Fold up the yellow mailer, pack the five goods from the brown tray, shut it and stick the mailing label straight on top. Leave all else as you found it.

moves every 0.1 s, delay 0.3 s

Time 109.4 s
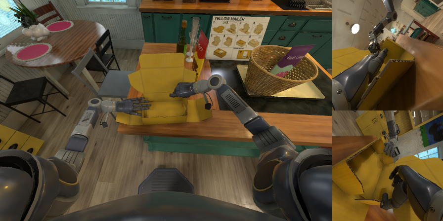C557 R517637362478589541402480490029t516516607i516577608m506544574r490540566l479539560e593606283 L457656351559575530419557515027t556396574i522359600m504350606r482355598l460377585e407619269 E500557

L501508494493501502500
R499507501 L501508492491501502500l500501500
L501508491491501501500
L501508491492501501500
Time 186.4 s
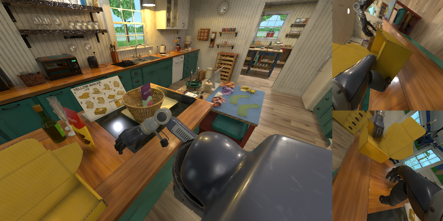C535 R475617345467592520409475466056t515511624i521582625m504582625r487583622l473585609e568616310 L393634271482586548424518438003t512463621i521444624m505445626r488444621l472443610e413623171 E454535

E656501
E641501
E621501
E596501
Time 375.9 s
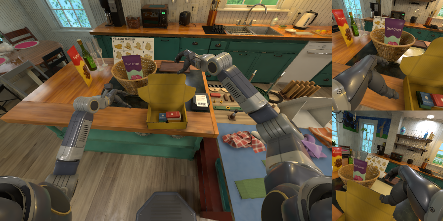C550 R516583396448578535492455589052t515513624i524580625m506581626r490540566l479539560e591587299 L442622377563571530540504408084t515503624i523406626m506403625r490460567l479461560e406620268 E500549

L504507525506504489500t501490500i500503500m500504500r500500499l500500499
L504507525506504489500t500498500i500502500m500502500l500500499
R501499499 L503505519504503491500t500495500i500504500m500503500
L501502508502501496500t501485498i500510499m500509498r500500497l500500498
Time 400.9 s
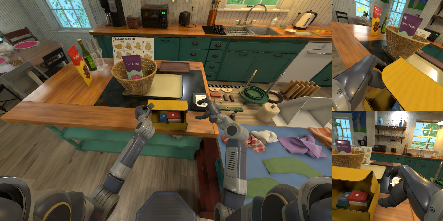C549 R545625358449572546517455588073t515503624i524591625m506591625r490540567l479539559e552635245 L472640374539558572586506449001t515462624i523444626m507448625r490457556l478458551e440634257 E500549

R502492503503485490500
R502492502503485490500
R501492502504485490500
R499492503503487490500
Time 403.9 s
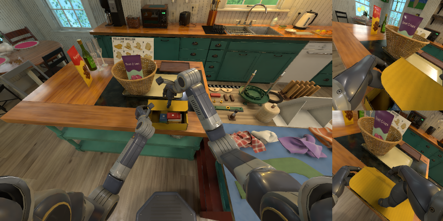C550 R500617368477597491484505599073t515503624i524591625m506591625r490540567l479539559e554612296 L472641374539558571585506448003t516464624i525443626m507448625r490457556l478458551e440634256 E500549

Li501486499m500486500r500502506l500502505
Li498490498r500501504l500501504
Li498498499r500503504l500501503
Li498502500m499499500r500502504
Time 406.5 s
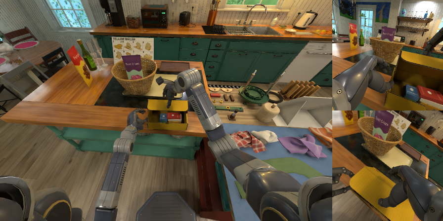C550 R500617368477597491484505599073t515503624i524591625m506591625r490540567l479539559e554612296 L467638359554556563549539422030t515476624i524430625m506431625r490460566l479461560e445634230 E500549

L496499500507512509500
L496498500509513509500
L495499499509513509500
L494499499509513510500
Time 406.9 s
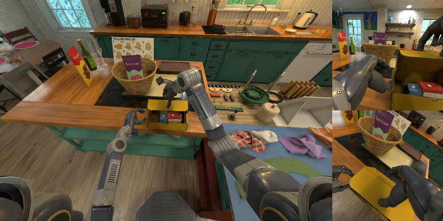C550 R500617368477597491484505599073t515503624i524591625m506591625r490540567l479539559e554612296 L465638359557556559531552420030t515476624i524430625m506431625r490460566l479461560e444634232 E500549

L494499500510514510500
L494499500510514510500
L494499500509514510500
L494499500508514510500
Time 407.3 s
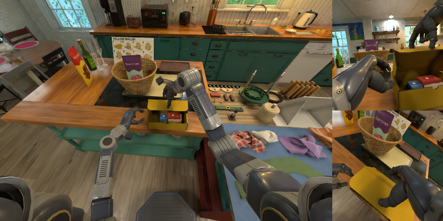C550 R500617368477597491484505599073t515503624i524591625m506591625r490540567l479539559e554612296 L462638359561557555507565425030t515476624i524430625m506431625r490460566l479461560e446635238 E500549

Rt500501501 L494499500508514510500
L495500499508514510500
Rt501501501 L494500499509513510500
L494499500509513510500
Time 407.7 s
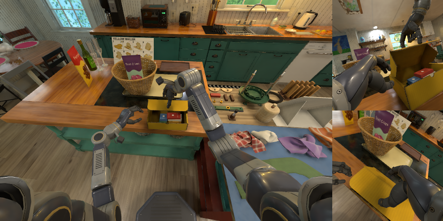C550 R500617368477597491484505599073t515503624i524591625m506591625r490540567l479539559e554612296 L460638360563559550481575436030t515476624i524430625m506431625r490460566l479461560e446635249 E500549

L495499500508514510500
L495500500508514510500
L495499500509514510500
Rt500500499 L495499499508514510500
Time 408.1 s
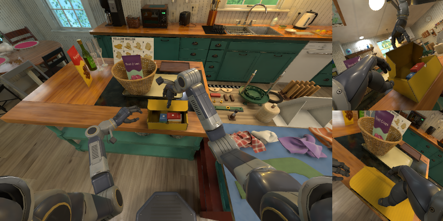C550 R500617368477597491484505599073t515503625i524591625m506591625r490540567l479539559e554612296 L457638360564562545458578453030t515476624i524430625m506431625r490460566l479461560e444634260 E500549

L494499499508513510500
L495499500509513510500
L495499500509514510500
L496499499507512509500
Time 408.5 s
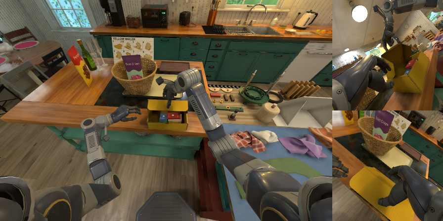C550 R500617368477597491484505599073t515503625i524591625m506591625r490540567l479539559e554612296 L455638360563566541440575472030t515476624i524430625m506431625r490460566l479461560e441631268 E500549

L498499499
hold
L501499499500500500500
hold
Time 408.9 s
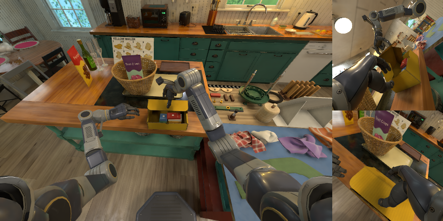C550 R500617368477597491484505599073t515503624i524591625m506591625r490540567l479539559e554612296 L452638360561570537426567496030t515476624i524430625m506431625r490460566l479461560e436627277 E500549

L505502501
L514509507
L522515511
L525516512500501500500
L521515510
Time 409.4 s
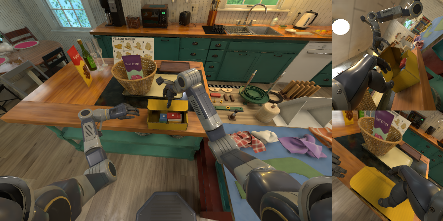C550 R500617368477597491484505599073t515503624i524591625m506591625r490540567l479539559e554612296 L454639361561570537426567496030t515476624i524430625m506431625r490460566l479461560e437627277 E500549

L513513505
Rt500501501 L506513500
L503512498
L502510498
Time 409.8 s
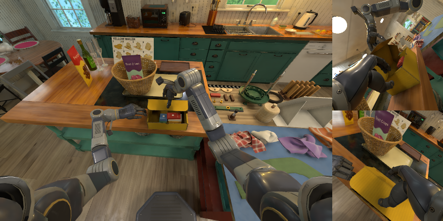C550 R500617368477597491484505599073t515503624i524591625m506591625r490540567l479539559e554612296 L463647365562570536426567497030t515476624i524430625m506431625r490460566l479461560e438626279 E500549

hold
Li500502500
hold
Li500504500
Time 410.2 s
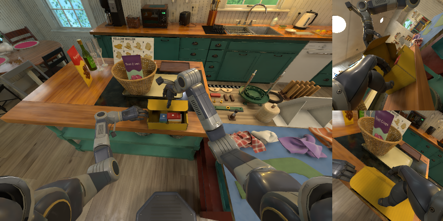C550 R500616368477597491484505599072t515503625i524591625m506591625r490540567l479539559e554612296 L464651366562569537426568497031t515476624i524429626m506431625r490460566l479461560e439626279 E500549

hold
R502502499500501500500t500500499
R503508498500504500500 L502503499i500505499
R504513497500505500500
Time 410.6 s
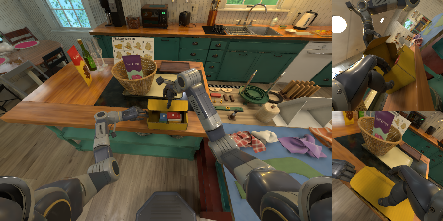C549 R500617368477597491484505599073t515503625i524591625m506591625r490540567l479539559e554612296 L464651366562569537426568497031t515476624i524429626m506431625r490460566l479461560e439626279 E500549

R504515496500505500500t499499500
R503515497501504500500 Li500505499
R502515498e504506492 Li500505499
R501515499e505506492 Li500506499
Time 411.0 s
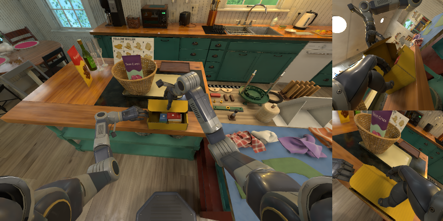C549 R501621367477597492490506599073t516503624i524591625m506591625r490540567l479539559e554614294 L464651366562569537427568497031t515476624i524429625m506431625r490460566l479461560e439626279 E500549

R501516500503500501500t498502500
R501517501507500501500
R501517501508500501500t498505500
R501517501508500501500t498507500
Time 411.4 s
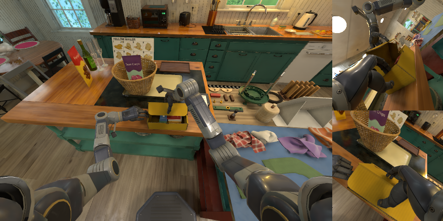C549 R502627367476597494492504600076t516499624i524591625m506591625r490540565l479539559e555617291 L465651366562569537427568497030t515476624i524430625m506431625r490460566l479461560e439626280 E500549

R501516502508500501500
R501514502506500501500t498508501 Li500506499
R501508502
R501504501502500500500t498508501 Li500507499
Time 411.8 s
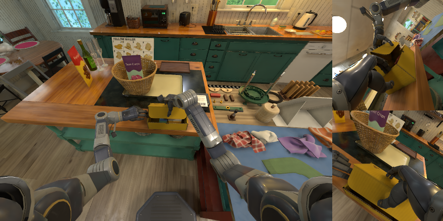C549 R502634368475597507492491599076t515500624i524591625m506591625r490540565l479539559e556624282 L465651366562569537427568497030t515476624i524430625m506431625r490460566l479461560e438626280 E500549

Rt498508501 Li500507500
R501501501t498508500
Rr499499501
Rt498508500
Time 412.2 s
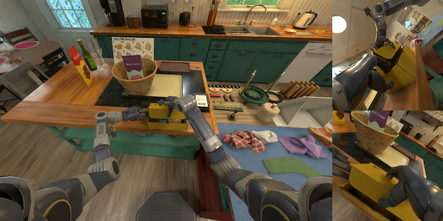C549 R502636368475596509492488599074t515501624i524591625m506591625r490540566l479539559e556625279 L464651366562569537427568497030t515476624i524430625m506431625r490460566l479461560e438626280 E500549

hold
R502503500503500501500 Li500507498
R502507498506500501500r500500502
R503510496508500501500
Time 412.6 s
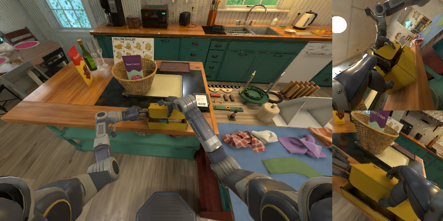C549 R502636369475596509492488599073t515502624i524591625m506591625r489540566l479539559e556625279 L464651366562569537427568497030t515476624i524430626m506431625r490460566l479461560e438626280 E500549

R503510495509500501500t499507501r501500502
R502510494509500501500 Li499507498
R502509494507500501500
R502506496504500501500
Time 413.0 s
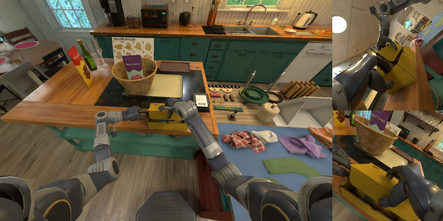C549 R502639367475595518492479597073t515503624i524591625m506591625r490540566l479539560e556628274 L465651366562569537427568497030t515476624i524430626m506431625r490460566l479461560e439626280 E500549

R501503498502500501500
Rt499506500r500500499
R501501500
Rt499504500i500502500m500502500
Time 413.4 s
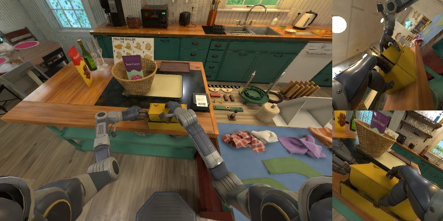C549 R502642366474593526492471595072t515503625i524591625m506591625r490540567l479539560e556632265 L465651366562569537427568497030t515476624i524430625m506431625r490460566l479461560e438626280 E500549

R505498494t499502500i500504500m500504500
R511496487t499501500m500504500
R510495482498500500500t499500500i500502500m500502500 Li499508499
R504495479494500499500t499499500r499499499
R500499479492500499500t501496500 L498501499
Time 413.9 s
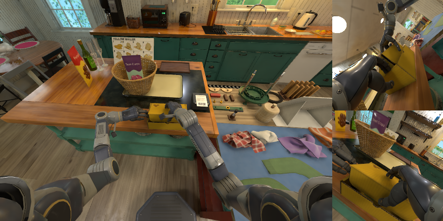C549 R503641364474593526492471595076t515503625i524593625m506593625r490541567l479539560e556632262 L465651366562569537427568497030t515476624i524430625m506431625r490460566l479461560e439626280 E500549

R499503480494500500500 L494498499500499501500
R498507483495500500500t501497500m500494501 L488491499
R499508487496500500500m500493501r501500500 L483483499500499501500
R499511491m499493501 L479473500i500499500
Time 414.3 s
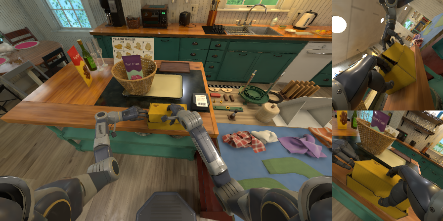C549 R505640355475595519492478597081t514501625i524595625m506599625r490540566l479539559e555633259 L464651366562569537426568497030t515476624i524430626m506431625r490460566l479461560e438626280 E500549

R499511494m499491500 L475466500i501494501
R500512495 L482474499
R500512496m500493500 L493490499i500496501
R500511497m500494500
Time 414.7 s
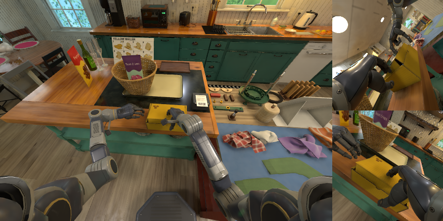C550 R504643351474595516492482598082t515499625i524595625m507598625r490540566l479539559e555634255 L456642366561570537426567496027t515476624i523436624m506431625r490460566l479461560e435624282 E500549

R501510498 Li500499500
R501507499
R501505499m499497501
R501505499
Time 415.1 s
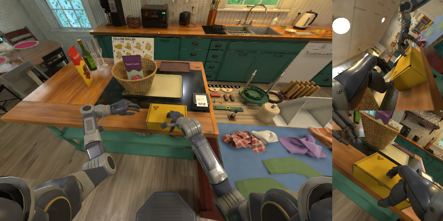C550 R504648350474595515492482598079t515499625i524595625m506593625r491540566l479539559e555635252 L452637366561570537426567496030t515476624i523431626m506431625r490460566l479461560e434624282 E500549

Rm499498501
Rm499499501
hold
Rm499500501
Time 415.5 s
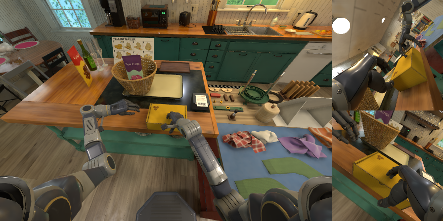C549 R504649350474595516492481598079t515499625i524595625m507592625r491540566l479539559e554635251 L452637366561570537426567496030t515476624i524431625m506431625r490460566l479461560e434624283 E500549

hold
Rm499501501
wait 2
Rm498502502
hold
Rm498503502 L502500500
hold
R501505500m499503501
Rm499504500
hold
